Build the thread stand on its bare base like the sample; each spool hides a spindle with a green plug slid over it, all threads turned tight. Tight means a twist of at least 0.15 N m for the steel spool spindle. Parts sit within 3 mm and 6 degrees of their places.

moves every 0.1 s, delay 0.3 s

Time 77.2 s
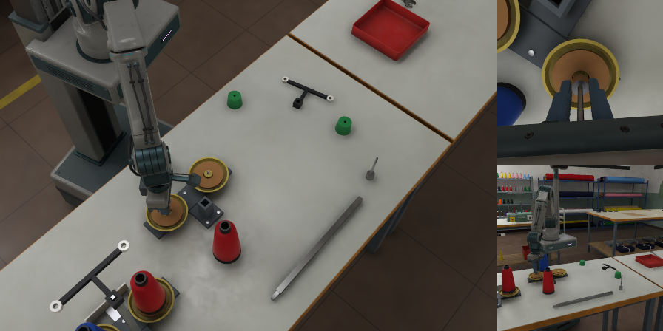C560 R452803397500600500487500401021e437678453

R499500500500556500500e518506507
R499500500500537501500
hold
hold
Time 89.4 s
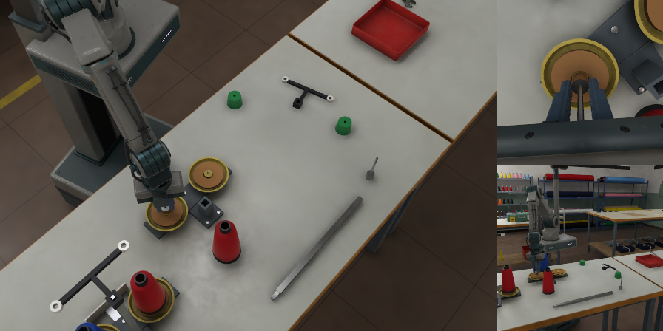C560 R451804397501600500600499508021e420679446

R499500500500560500500e519500508
R499500500500560500500
R500500500500560500500
R500500500501560500500
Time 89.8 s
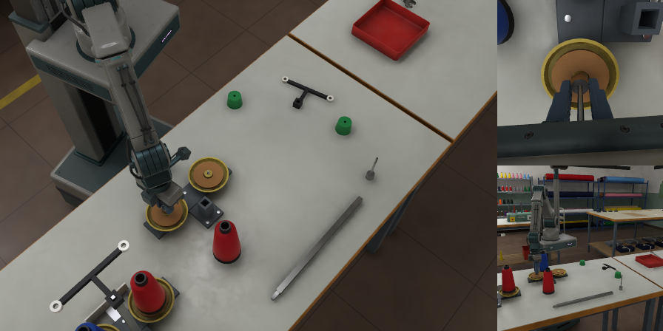C560 R451804397500600499573499431021e429678450

R500500500501560500500
R499500500500560500500
R499500500500560500500e520504508
R499500500500560500500
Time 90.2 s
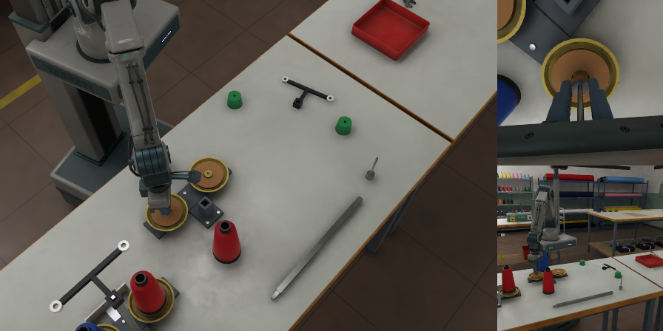C560 R451804397500600499497499400021e437679453

R499500500500556500500
R499500500500537500500
hold
R499500500500503500500
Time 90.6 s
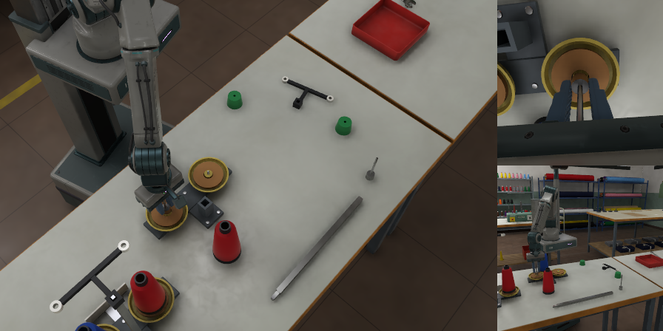C560 R451804397500600500424500435021e446680457

hold
hold
R499500500500476501510
R499499500500453501500e482494493
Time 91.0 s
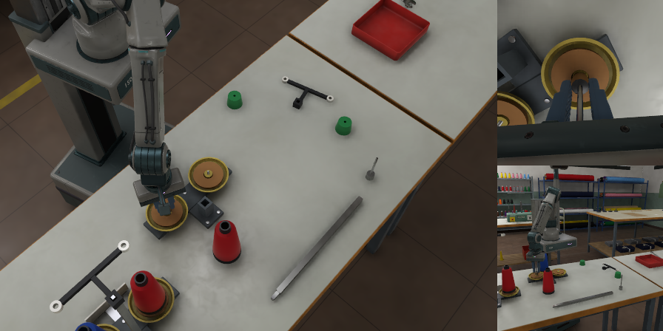C560 R452804397500600500407500464021e449681458

R500498500500440500500
R500498500500440500500
R501499500500440500500
R501500500500440501500
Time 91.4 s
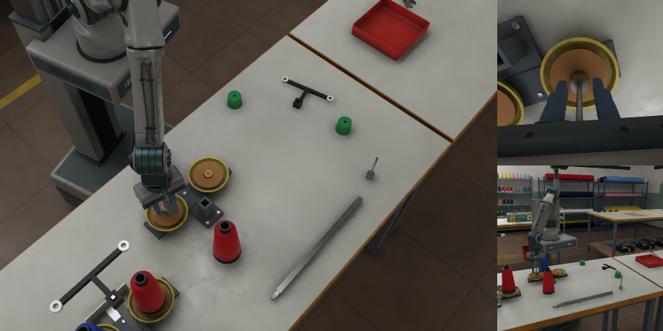C560 R451804397500600500422499438031e447681457

R500499500500439500500
R500499500500439500500e476497491
R500500500500440500500
R500500500499441500500
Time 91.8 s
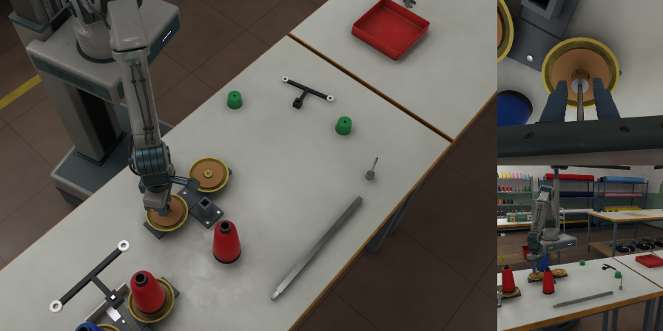C560 R451803397499600500494500400031e438678454

R501500500499440500500
R500500500500440500500
R500500500500440501500e476503489
R500500500500440501500
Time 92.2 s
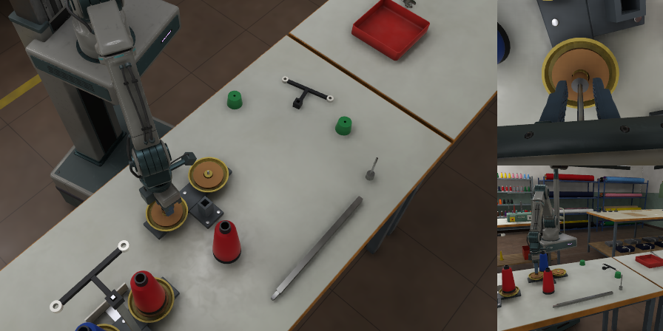C560 R451803397500600499570499429031e429678450

R500499501500440500500
R500500500500440500500
R500500500500440500500
R500500500500440500500
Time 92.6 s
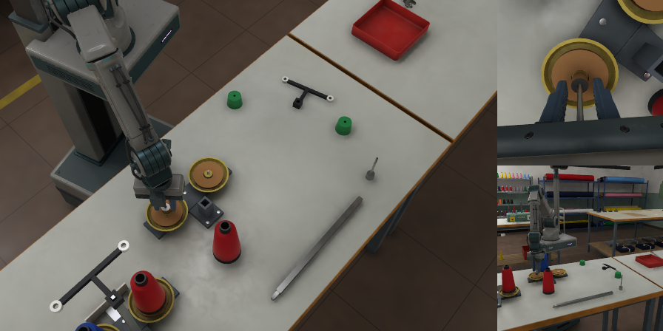C560 R451803397500600499600500505031e420678447

R500500500499440500500
R500500501499440500500e477509491
R500500501499440500500
R500500500500441500500
